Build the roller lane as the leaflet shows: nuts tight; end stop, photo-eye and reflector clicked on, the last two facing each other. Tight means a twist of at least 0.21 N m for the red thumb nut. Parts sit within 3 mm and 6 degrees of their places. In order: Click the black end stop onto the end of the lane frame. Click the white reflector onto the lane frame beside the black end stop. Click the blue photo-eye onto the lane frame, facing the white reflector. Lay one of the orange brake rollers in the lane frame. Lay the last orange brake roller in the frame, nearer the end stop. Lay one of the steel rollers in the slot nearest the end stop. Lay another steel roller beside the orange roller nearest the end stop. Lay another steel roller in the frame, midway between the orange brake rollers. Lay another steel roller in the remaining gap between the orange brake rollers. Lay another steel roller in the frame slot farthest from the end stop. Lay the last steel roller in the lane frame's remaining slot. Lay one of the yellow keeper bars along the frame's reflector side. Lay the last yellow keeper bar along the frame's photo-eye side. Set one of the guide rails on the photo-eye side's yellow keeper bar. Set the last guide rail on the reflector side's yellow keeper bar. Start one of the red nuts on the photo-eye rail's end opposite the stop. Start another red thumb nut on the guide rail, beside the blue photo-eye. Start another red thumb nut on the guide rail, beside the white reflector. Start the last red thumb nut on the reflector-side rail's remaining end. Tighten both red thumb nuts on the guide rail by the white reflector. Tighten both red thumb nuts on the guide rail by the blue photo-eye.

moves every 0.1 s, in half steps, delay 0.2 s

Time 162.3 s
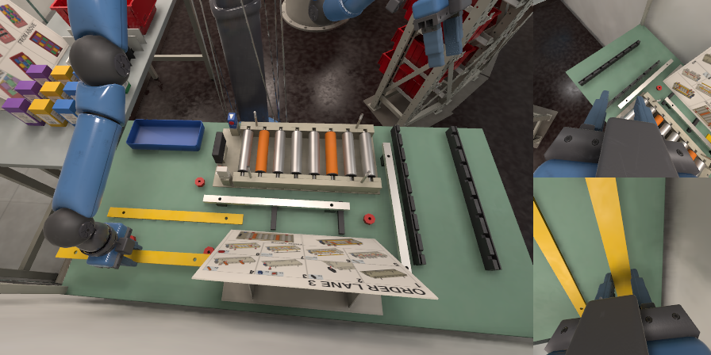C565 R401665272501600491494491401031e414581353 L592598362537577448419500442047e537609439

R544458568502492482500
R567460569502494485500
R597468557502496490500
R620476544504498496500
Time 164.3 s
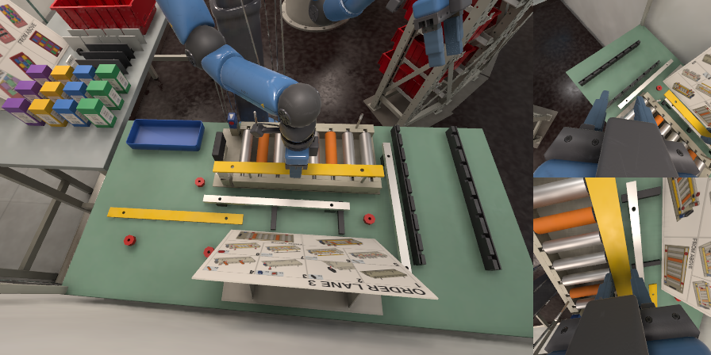C565 R515643324500600499492499400031e460596382 L592597362537577448419500442047e537609439

R510526505
R500510500
R497502500
R497502500
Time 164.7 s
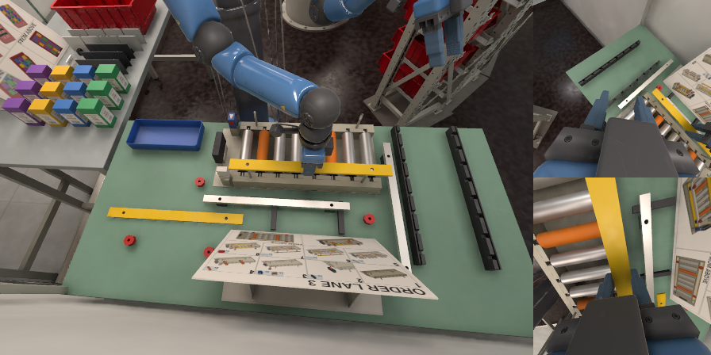C565 R519649326500600500492500400031e462595383 L592597362537577448419500442047e537609439

hold
hold
hold
hold
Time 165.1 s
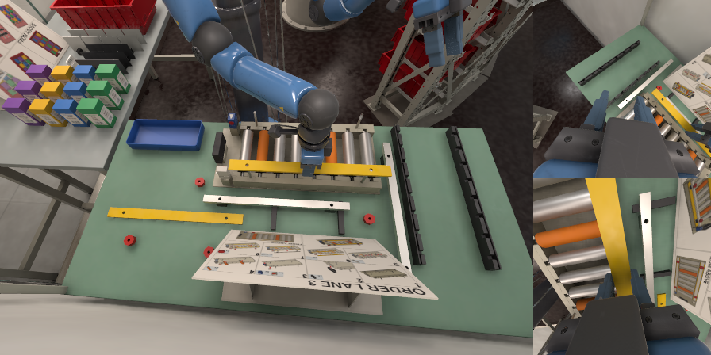C565 R519650326500600500492500400031e462595383 L592597362537577448419500442047e537609439

hold
hold
hold
R500498503
hold
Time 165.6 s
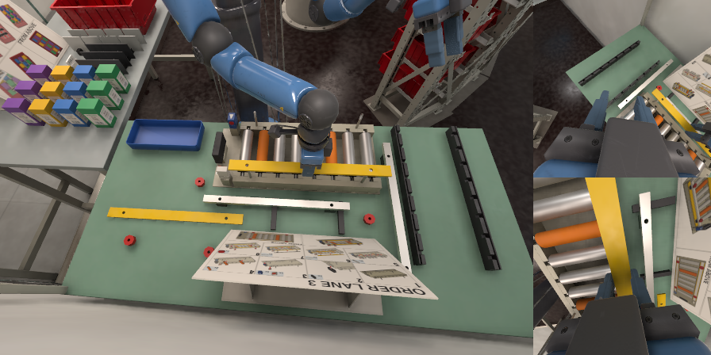C565 R519650326500600500492500400031e462595383 L592597362537577448419500442047e537609439

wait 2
R500500500
R500504503
R501508504
R501510504
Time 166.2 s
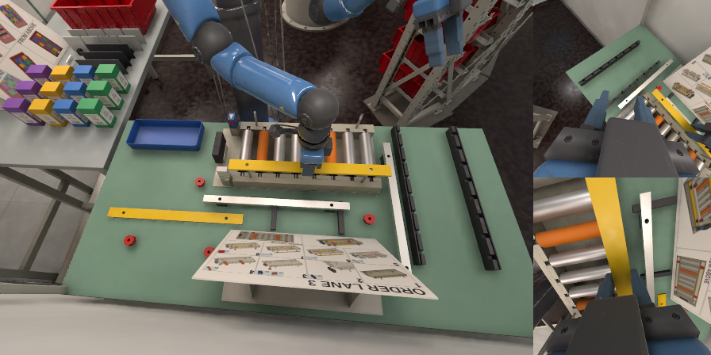C565 R519650326500600500492500400031e462595383 L592597362537577448419500442047e537609439

R500510503
R499510501
R499508501
R500508500
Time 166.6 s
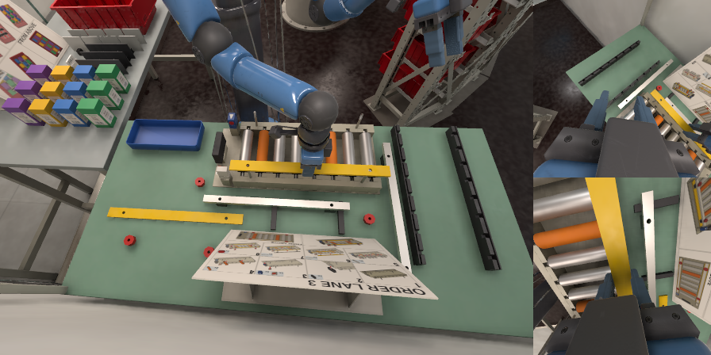C565 R519652327500600500492500400031e462595383 L592597362537577448419500442047e537609439

R500508500
hold
hold
R500502500
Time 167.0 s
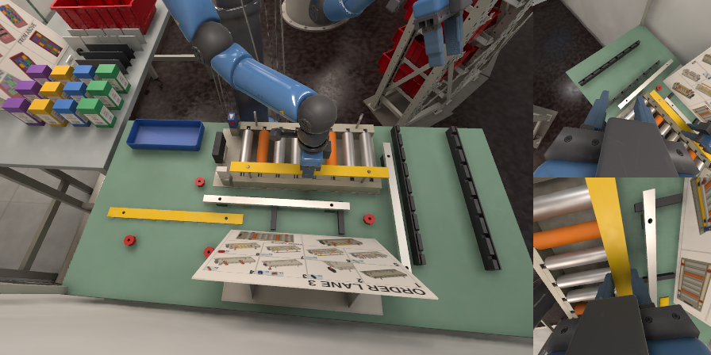C565 R519654327500600500492500400031e462595383 L592597362537577448419500442047e537609439

R500518500
R500536500
R500546500
R500548500
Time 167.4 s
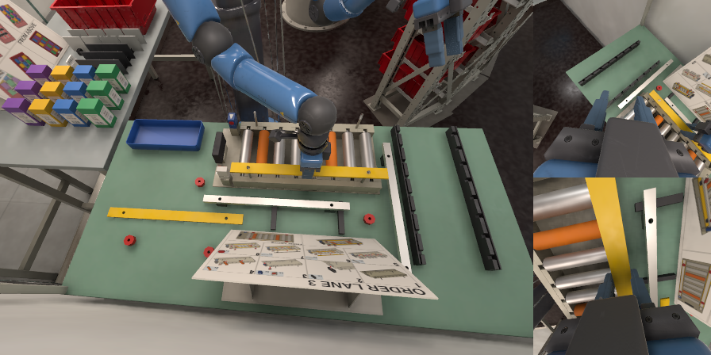C565 R519659327500600500492500400031e462595383 L592597362537577448419500442047e537609439

R500546500
R501538499
R500522500
hold
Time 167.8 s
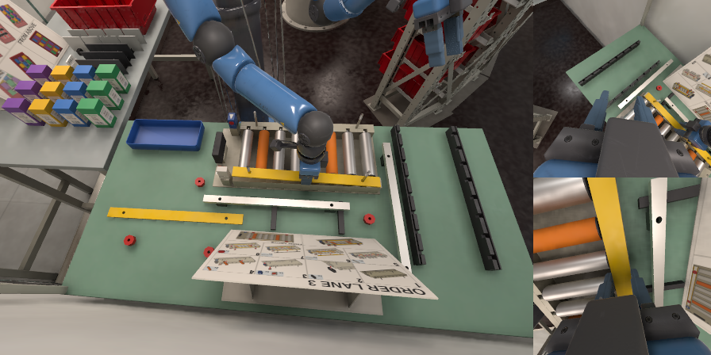C565 R519668327502600500492500400031e462595382 L592597362537577448419500442047e537609439

R499502501
hold
R500502500500500506514
R499498499500500503508
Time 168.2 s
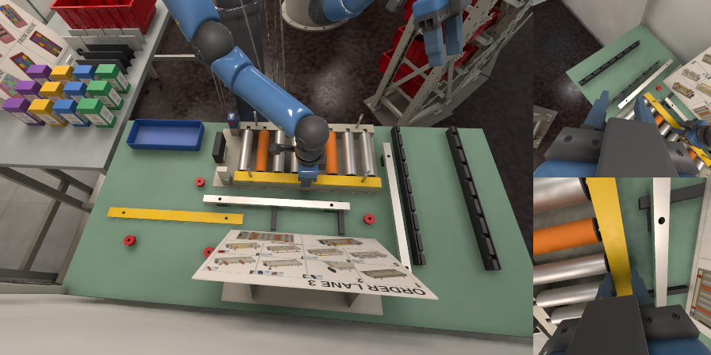C565 R519670327502600500492500400031e462595382 L592597362537576448419500442047e537609439

R500496497500500500500
hold
hold
hold
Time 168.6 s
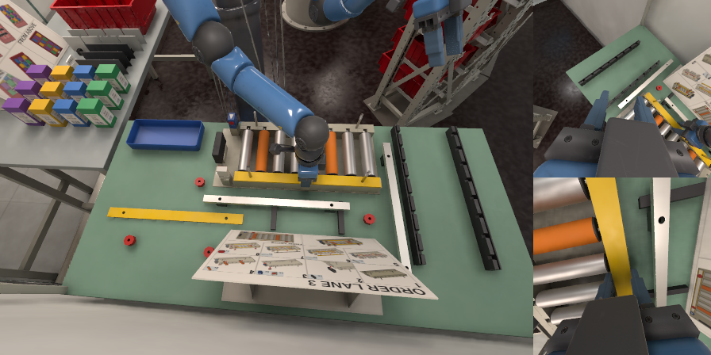C565 R519669327502600500492500400043e462595382 L592597362537577448419500442047e537609439

hold
hold
hold
R497470500500504500500
R487444498500514500507
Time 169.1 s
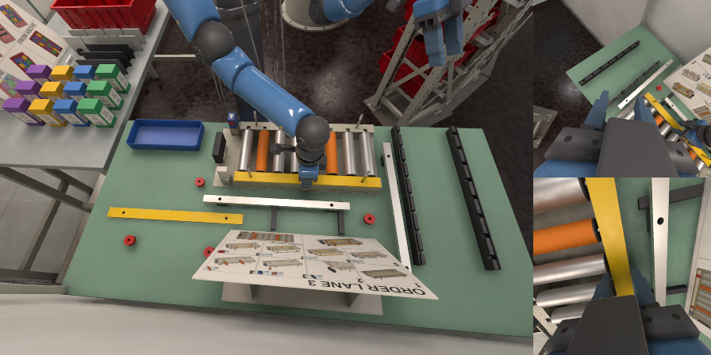C565 R519669327502600500492500400039e463595382 L592597362537577448419500442047e537609438

R455442487501550499500
R421452480503586500500
R405472474503604500500
R399490471503610500500
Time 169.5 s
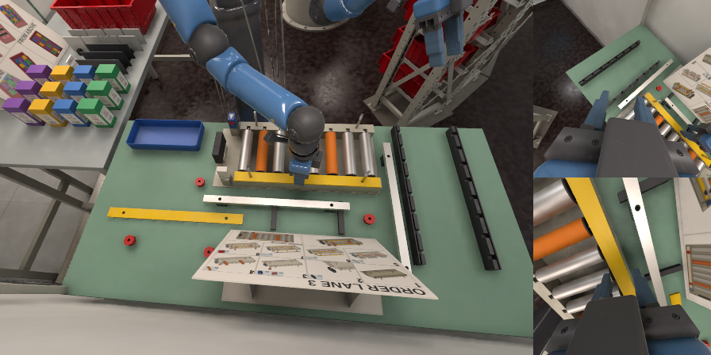C565 R510657324502600500457500410039e456598384 L592598362537577447419500442047e537609438

R398496472501612501500
R401494472501612501500
R401494472501612501500
R401492472501610501500
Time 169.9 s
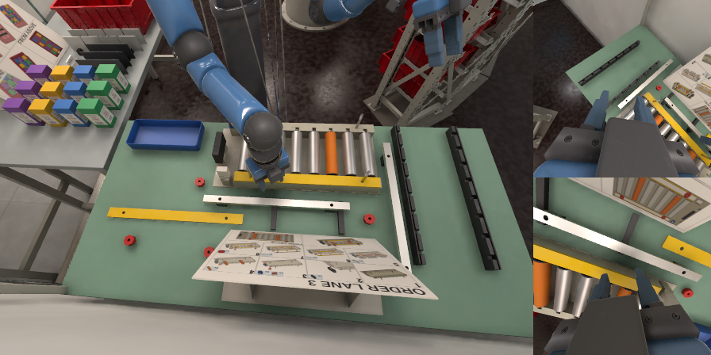C565 R488655317502600499403502474046e446602386 L591597362537577448419500442047e537609439

R399490474501610501500
R402488474501610501500
R402488474501610501500
R402488471501610501500
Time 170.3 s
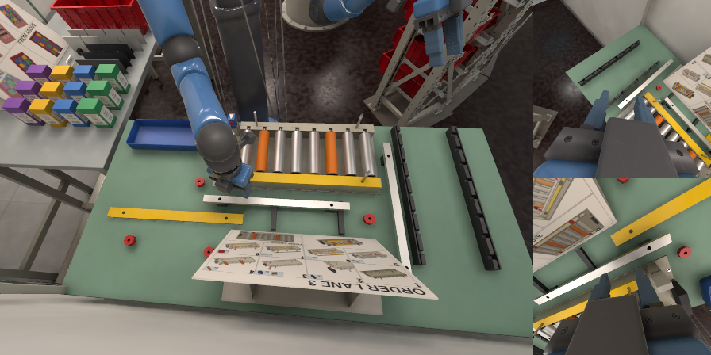C565 R466653311501600500417501556046e438603386 L592597362537577447419500442047e537609439

R402492471501610501500
R408504474501604501500
R431530482499578501500
R459548489499546501500
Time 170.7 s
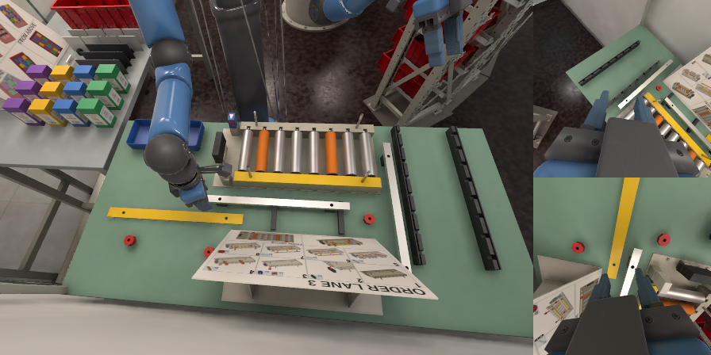C565 R444652304501600501486500599046e432603383 L592597362537577447419500442047e537609439

R483540497499520501500
R496520498499506501500
R501510501
hold
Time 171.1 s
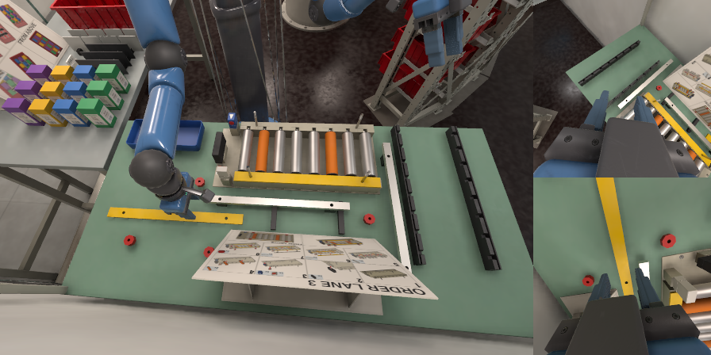C565 R438660303500600500509500600046e430603382 L592597362537577448419500442047e537609439

hold
hold
R473502500
R443504504
R413508507
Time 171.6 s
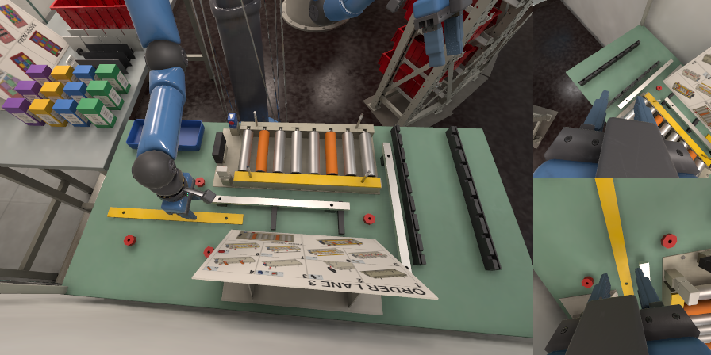C565 R438661303500600500508500600046e429603383 L592597362537577448419500442047e537609439

R395514508500498500500
R422536507
R460556504
R486564502
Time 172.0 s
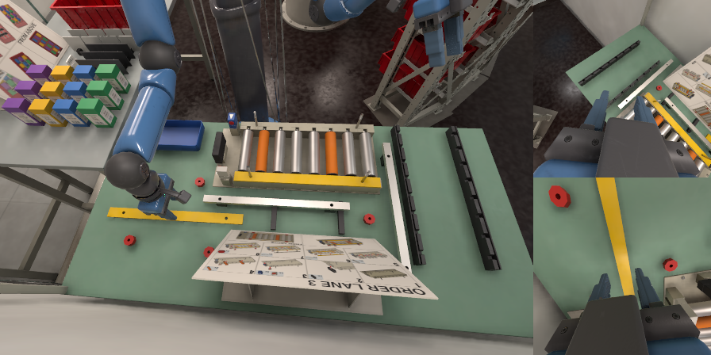C565 R419664304500600500508500600046e424603384 L592597362537577447419500442047e537609438

R497560500
R501552499
R501542499
R501524501
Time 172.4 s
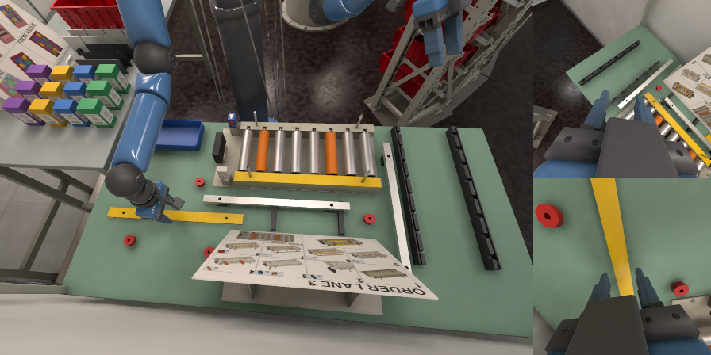C565 R415678304500600500507500600046e423602382 L592597362537577448419500442047e537609439

hold
R499500501
hold
R500500500500500500475
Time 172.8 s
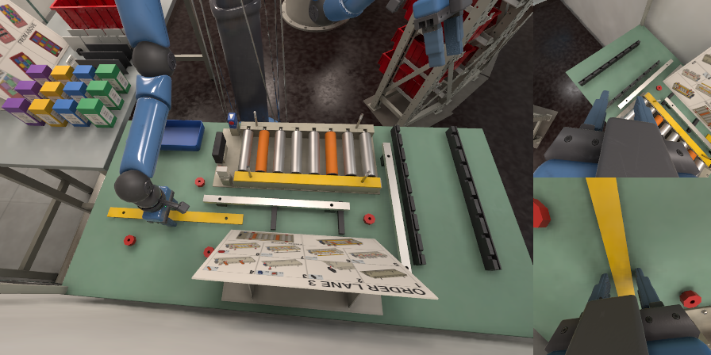C565 R416682304500600500507500600046e423602381 L591597362537577448419500442047e537609438

hold
hold
hold
hold
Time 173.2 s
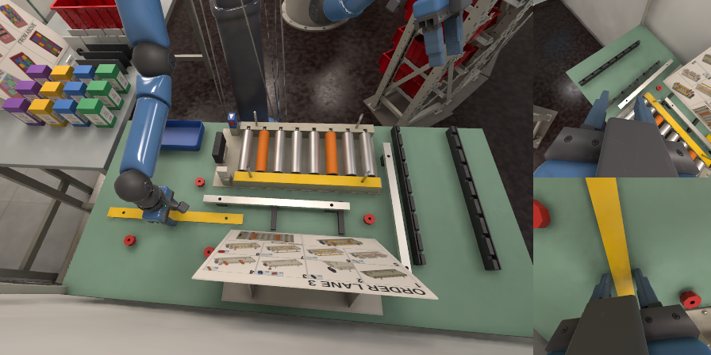C565 R416682304500600500507500600031e423602381 L592597362537577448419500442047e537609439

hold
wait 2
R500470500
R503440503
R515412510500500497500
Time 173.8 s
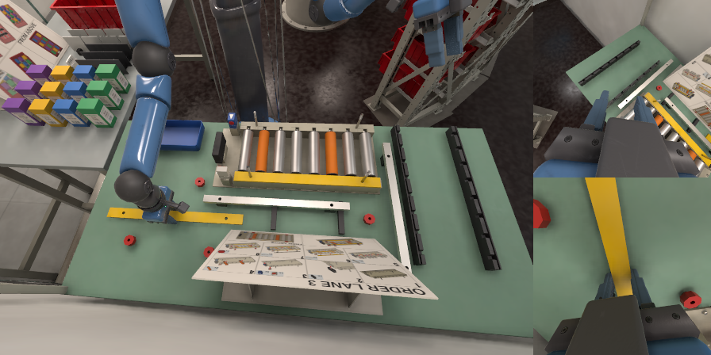C565 R416682304500600500507500600031e423602382 L592597362537577448419500442047e537609439

R536398521499500496500
R569412542497500494500
R598440561496500490500
R612460570496500487500
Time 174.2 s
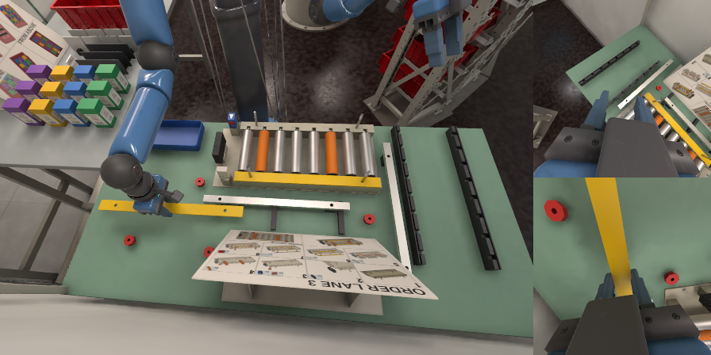C565 R421662307502600498508502600031e425606390 L591597362537577448419500442047e537609438

R616468572496500487500
R618474573498500489500
R616476575500500492500
R615476576502498493500
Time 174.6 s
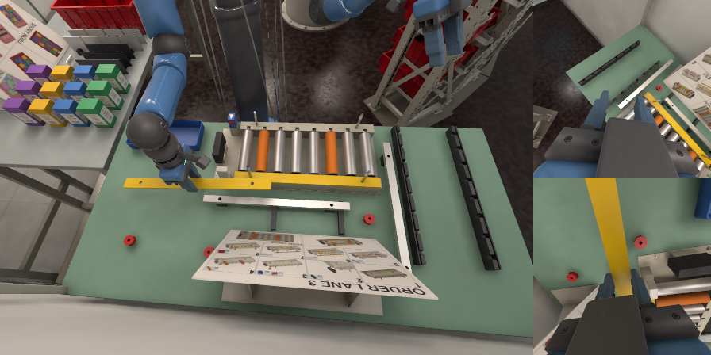C565 R446653323510599494508505600031e429609406 L592597362537577448419500442047e537609439

R613476578
R613478578504500499500
R613480578506500500500
R613482578504500502500
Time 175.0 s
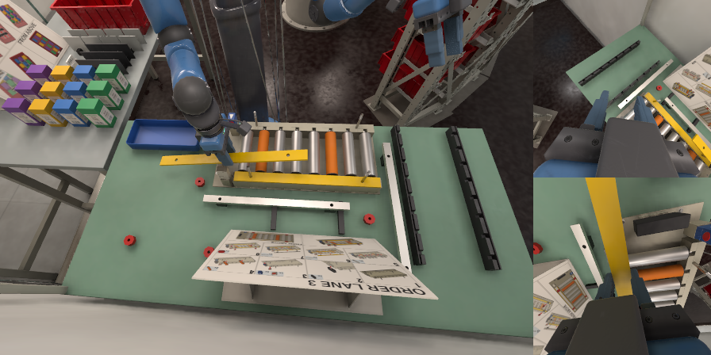C565 R471648340513599495508504600031e429610413 L592597362537577448419500442047e537609438

R613482578504500504500
R613484578505500506500
R612486576504500507500
R612490576504500510500
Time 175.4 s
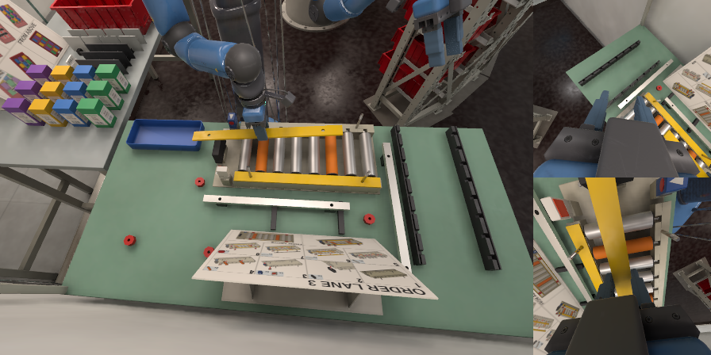C565 R495644358509600498508502600031e435609411 L592597362537577448419500442047e537609438

R606500573502500511500
R580520557501500507500
R551536534501500504500
R523530516
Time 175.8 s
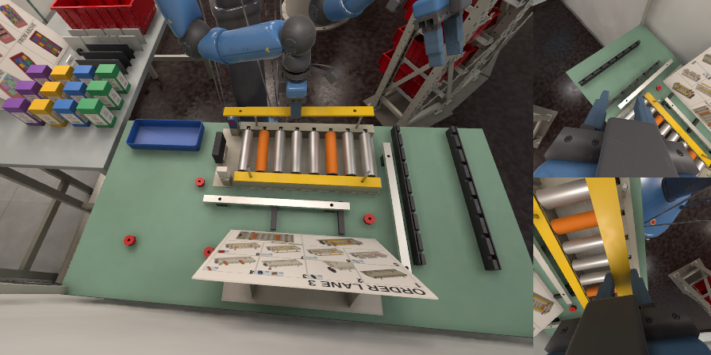C565 R518644374501600499508501600031e449607408 L592597362537577448419500442047e537609438

R505516506
R499508501
R500504500
hold
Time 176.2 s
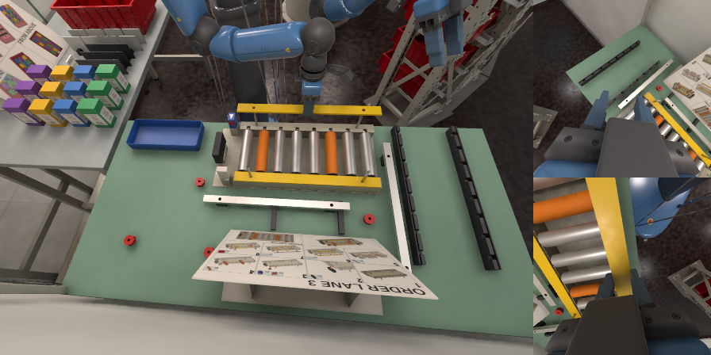C565 R523649377500600500508500600031e450606408 L592597362537577448419500442047e537609439

hold
hold
hold
hold
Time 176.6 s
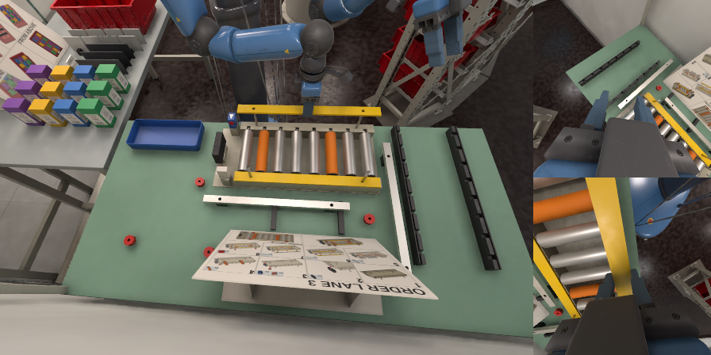C565 R523650377500600500508500600031e450606408 L592597362537577448419500442047e537609439

R500502500
R501506501500498500500
R503508500
R503510500
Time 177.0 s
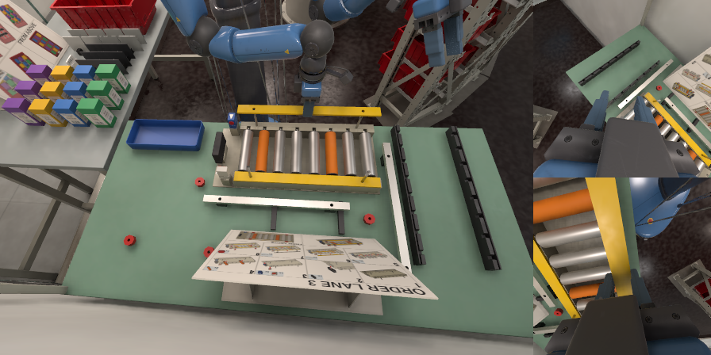C565 R523651377500600500507500600031e450606408 L592597362537577448419500442047e537609439

R501510501
R500508500
R500498500
hold
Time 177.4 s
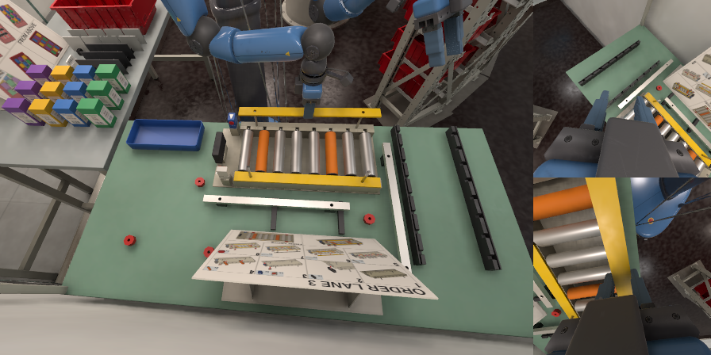C565 R523652377500600500507500600031e451606408 L592597362537576447419500442047e537609439

hold
R500500500
hold
hold
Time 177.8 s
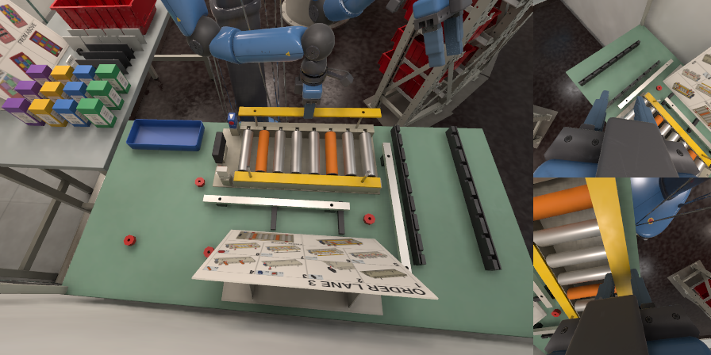C565 R523652377500600500507500600031e451606408 L592597362537577448419500442047e537609438

hold
R499504501
R500506500
R500508500
R500510500
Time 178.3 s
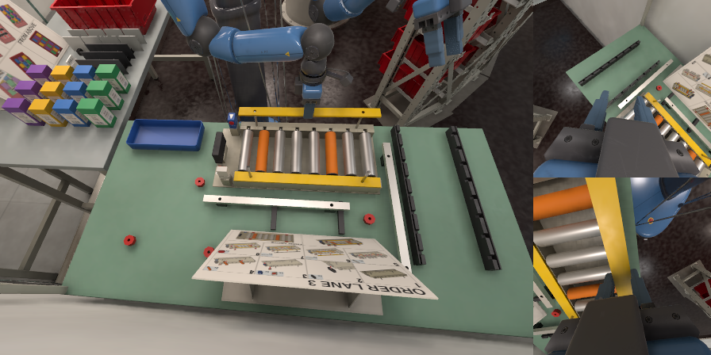C565 R523652377501600500507500600031e450606408 L592597362537576448419500442047e537609438

R500512500
R500512500
hold
hold
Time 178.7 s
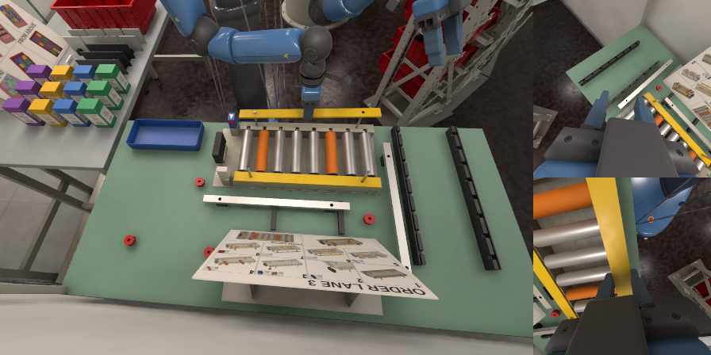C565 R523654377501600500507500600031e450607408 L591597362537576448419500442047e537609439

hold
R501496501501500507500
R500488503
R500488500501500507500
